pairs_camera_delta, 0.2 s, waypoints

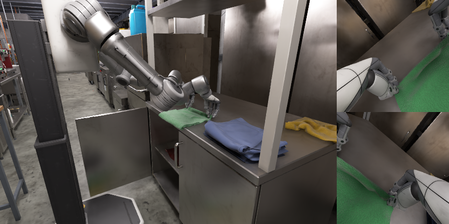R 254 21 1145, -1 95 30, 84 -16 52, 0, tips 17 40 135, 26 56 136, 7 56 137, -11 51 132. L 143 -42 1334, -2 95 31, -93 10 -34, 0, tips 17 -40 135, 25 -55 136, 9 -56 136, -11 -51 132. Base. Camera 1280, -2 -95 -32

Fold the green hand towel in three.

R: position x=-6 y=-18 z=-11 rotation rx=+2.1 ry=+1.0 rz=-2.9 thumb thumb_x=+5 thumb_y=+39 thumb_z=-19 index index_x=-6 index_y=-21 index_z=-10 middle middle_x=-1 middle_y=-14 middle_z=-7 ring ring_x=+0 ring_y=+0 ring_z=+0 | L: position x=-7 y=-18 z=-10 rotation rx=+1.2 ry=+1.1 rz=-3.4 thumb thumb_x=+5 thumb_y=-38 thumb_z=-18 index index_x=-5 index_y=+19 index_z=-9 middle middle_x=-3 middle_y=+13 middle_z=-7 ring ring_x=+0 ring_y=+0 ring_z=+0 | base forward=+0 left=+0 turn_left=+0.0
